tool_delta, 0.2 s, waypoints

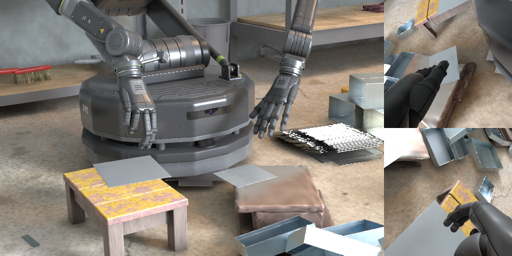R -141 454 1377, -21 97 9, 52 19 -83, 60, tips 15 10 125, 24 86 125, 6 85 125, -10 40 66, -22 39 60. L 218 491 1553, 8 99 11, 58 -14 80, 29, tips 55 -104 75, 26 -142 100, 4 -153 102, -18 -145 97, -39 -121 88. Camera 657, -1 30 95, 100 2 0

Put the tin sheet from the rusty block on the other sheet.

R513506493503478463480t500510500i500488500m500488500r500500500l500500500 L499548476500501500501i501497496m500501501r500500500l500498496
